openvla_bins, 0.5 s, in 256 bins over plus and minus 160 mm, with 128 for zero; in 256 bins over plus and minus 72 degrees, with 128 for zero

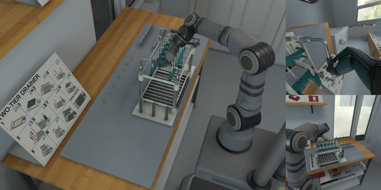R 74 -132 1248, -53 33 78, -35 75 -56, 4, tips 13 27 104, 13 50 105, 6 38 52. Base. Camera 1141, 0 -67 -74

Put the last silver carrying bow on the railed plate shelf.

127 131 133 128 127 126 0 128 128 128 128 128 128 128 128 128 128 128 128
